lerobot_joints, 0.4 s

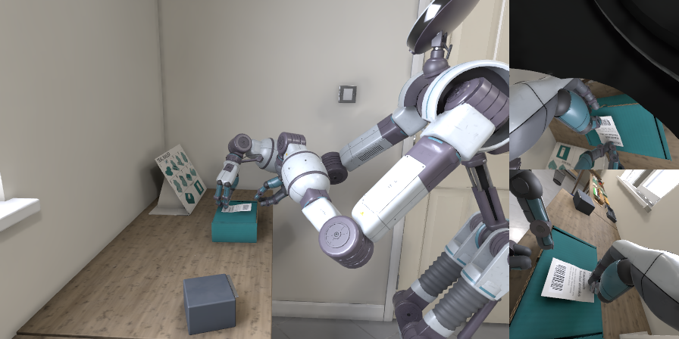R joints 67 19 -34 80 64 -78 -52, 810 -39 875, 14 3 -99, 16 99 5, 0, tips 18 50 149, 28 60 152, 5 59 152. L joints 61 17 -49 113 34 -97 -92, 666 -49 905, 79 8 -61, 48 55 69, 17, tips 22 -40 153, 30 -77 154, 6 -76 155. Torso joints 479. Base. Camera 424 1212 1333, 20 -95 -24, -98 -21 1
{"right_j1.pos": 66.9, "right_j2.pos": 19.3, "right_j3.pos": -33.5, "right_j4.pos": 80.5, "right_j5.pos": 64.5, "right_j6.pos": -78.2, "right_j7.pos": -52.4, "right_grip.pos": 0, "right_thumb_x.pos": 18.1, "right_thumb_y.pos": 50.2, "right_thumb_z.pos": 149.3, "right_index_x.pos": 28.2, "right_index_y.pos": 59.6, "right_index_z.pos": 152.4, "right_middle_x.pos": 5.4, "right_middle_y.pos": 59.0, "right_middle_z.pos": 151.9, "left_j1.pos": 60.8, "left_j2.pos": 16.9, "left_j3.pos": -49.4, "left_j4.pos": 112.9, "left_j5.pos": 33.8, "left_j6.pos": -96.8, "left_j7.pos": -91.6, "left_grip.pos": 14, "left_thumb_x.pos": 21.5, "left_thumb_y.pos": -39.5, "left_thumb_z.pos": 153.1, "left_index_x.pos": 30.0, "left_index_y.pos": -76.5, "left_index_z.pos": 154.2, "left_middle_x.pos": 5.7, "left_middle_y.pos": -76.4, "left_middle_z.pos": 154.7, "t1.pos": 478.7, "forward.pos": 0.0, "left.pos": 0.0, "turn_left.pos": 0.0}

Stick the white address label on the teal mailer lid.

{"right_j1.pos": 65.8, "right_j2.pos": 20.0, "right_j3.pos": -33.5, "right_j4.pos": 82.4, "right_j5.pos": 64.3, "right_j6.pos": -78.3, "right_j7.pos": -51.7, "right_grip.pos": 0, "right_thumb_x.pos": 20.3, "right_thumb_y.pos": 45.8, "right_thumb_z.pos": 150.2, "right_index_x.pos": 31.2, "right_index_y.pos": 61.2, "right_index_z.pos": 153.4, "right_middle_x.pos": 5.3, "right_middle_y.pos": 62.7, "right_middle_z.pos": 153.5, "left_j1.pos": 59.3, "left_j2.pos": 24.0, "left_j3.pos": -47.3, "left_j4.pos": 119.5, "left_j5.pos": 39.6, "left_j6.pos": -94.9, "left_j7.pos": -98.1, "left_grip.pos": 14, "left_thumb_x.pos": 21.5, "left_thumb_y.pos": -38.9, "left_thumb_z.pos": 153.2, "left_index_x.pos": 30.0, "left_index_y.pos": -76.4, "left_index_z.pos": 154.1, "left_middle_x.pos": 5.9, "left_middle_y.pos": -76.2, "left_middle_z.pos": 154.2, "t1.pos": 478.3, "forward.pos": 0.0, "left.pos": 0.0, "turn_left.pos": 0.0}
